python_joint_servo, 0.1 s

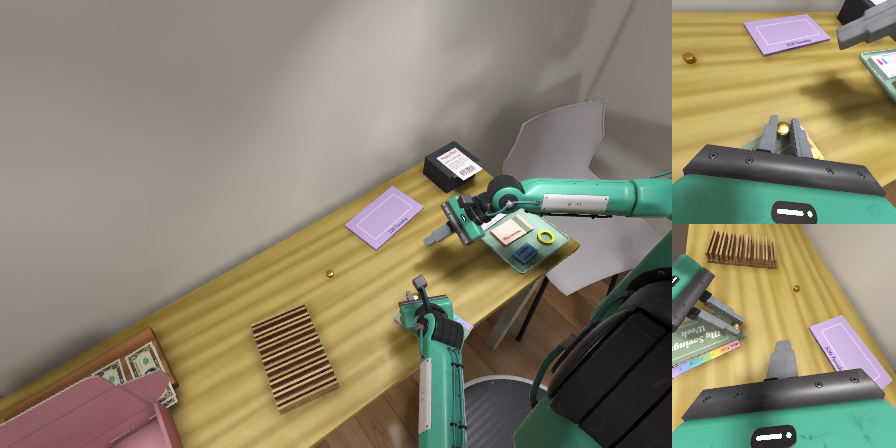R joints 15 27 -48 98 -129 41 -51, 512 -16 113, 33 70 -64, 94 -18 29, 0. L joints -6 26 -43 102 -9 -34 -148, 446 84 41, 67 -36 -65, -47 -89 1, 19. Torso joints 845. Base. Camera 134 478 983, 52 -31 -80, -59 -81 -6
right.servo_j([0.266, 0.478, -0.845, 1.708, -2.248, 0.711, -0.890])
right.gripper.move(0.000)
left.servo_j([-0.106, 0.448, -0.755, 1.789, -0.160, -0.591, -2.592])
left.gripper.move(0.019)
torso.move(0.845)
base.move(0.000, 0.000, 0.000)

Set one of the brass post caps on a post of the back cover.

left.servo_j([-0.104, 0.442, -0.757, 1.772, -0.166, -0.580, -2.589])
left.gripper.move(0.000)
